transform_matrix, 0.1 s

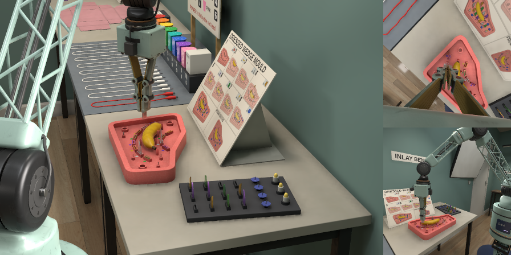R 774 -399 909, 0 0 -100, -76 -66 0, 1. Base. Camera -959 -50 1653, 87 -25 -42, -28 -96 0
matrix: 0.656 -0.755 -0.003 0.774 -0.755 -0.656 -0.002 -0.399 0.000 0.003 -1.000 0.909; gripper: 0.001
base: 0.000 0.000 0.000

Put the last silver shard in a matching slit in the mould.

matrix: 0.656 -0.755 0.000 0.774 -0.755 -0.656 -0.004 -0.399 0.003 0.002 -1.000 0.889; gripper: 0.000
